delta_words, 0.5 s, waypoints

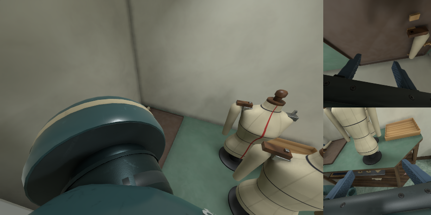R 407 397 -220, 15 42 90, 97 9 -21, 110. L -88 521 546, 33 79 52, -65 -22 73, 72. Base. Head 61 37. Camera 1374, 0 60 80, 100 0 0

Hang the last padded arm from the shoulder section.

R right 0 L left 118 down 68 away 55 tipaway 2 ccw 22 tipright 17 B500500500
